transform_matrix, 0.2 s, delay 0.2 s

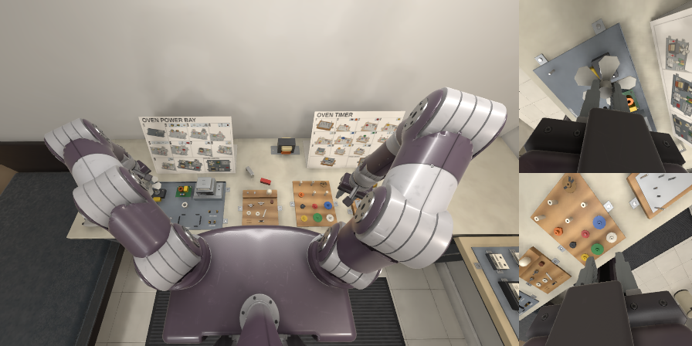R 310 -329 208, 1 0 -100, -47 -88 0, 32. L 411 500 124, 0 1 -100, 81 -59 0, 20. Base. Camera 32 0 902, 48 0 -87, -1 -100 0
right matrix: 0.882 -0.472 0.006 0.310 -0.472 -0.882 0.002 -0.329 0.004 -0.005 -1.000 0.208; gripper: 0.032
left matrix: 0.592 0.806 -0.001 0.411 0.806 -0.592 0.005 0.500 0.004 -0.004 -1.000 0.124; gripper: 0.020
base: 0.000 0.000 0.000

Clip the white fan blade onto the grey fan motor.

right matrix: 0.882 -0.472 0.006 0.309 -0.472 -0.882 0.002 -0.329 0.004 -0.005 -1.000 0.208
left matrix: 0.588 0.809 -0.003 0.405 0.809 -0.588 0.004 0.501 0.002 -0.005 -1.000 0.098; gripper: 0.001
